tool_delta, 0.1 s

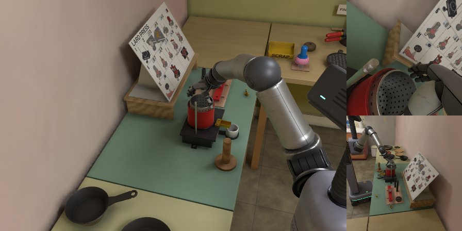R 68 794 1014, 2 100 0, -68 2 74, 81, tips 13 -21 98, 18 100 98, 3 97 101, -11 97 98. Base. Camera 943, -3 65 76, 100 5 0

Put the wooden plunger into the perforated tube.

R500500500t500502501i500497502m500501500r500500500 B500500500
